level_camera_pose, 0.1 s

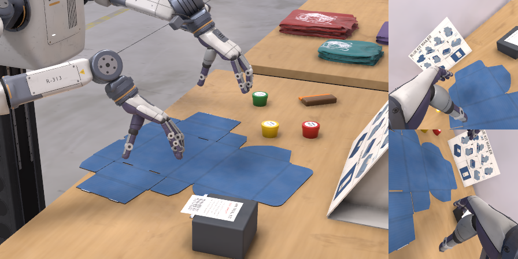R -97 639 1301, 0 96 -29, 99 5 14, 96, tips 15 -12 123, 21 106 124, 4 106 125, -13 107 122, -28 104 102. L 70 546 1494, 0 100 0, -92 0 39, 96, tips 15 12 123, 21 -106 124, 4 -106 125, -13 -107 122, -28 -104 102. Base. Camera 1571, 0 41 91, 100 0 0
R476660575500596471599505514096t500500500i500500500m500500500r500500500l500500500 L517636624500600500408500539096t500500500i500500500m500500500r500500500l500500500 B500500500

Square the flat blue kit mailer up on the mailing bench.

R477659578499595470598507519096
